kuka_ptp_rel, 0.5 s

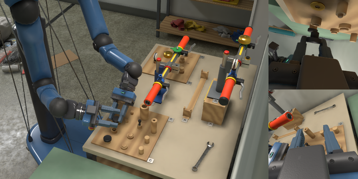R joints 40 1 116 65 -68 -32, 550 -367 143, 93 32 -18, 23 -89 -39, 47. L joints -37 32 72 46 -68 125, 512 -297 66, 0 -84 -54, 100 2 -3, 32. Torso joints 632. Base. Camera 1016 -1218 1088, -32 70 -64, 91 40 -1

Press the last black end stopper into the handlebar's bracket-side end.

R: PTP_REL {A1 3.44, A2 -3.36, A3 3.69, A4 -16.94, A5 -13.34, A6 -15.57}
L: PTP_REL {A1 13.84, A2 -13.90, A3 18.56, A4 15.28, A5 -5.36, A6 -0.90}
L: GRIP(0.0)
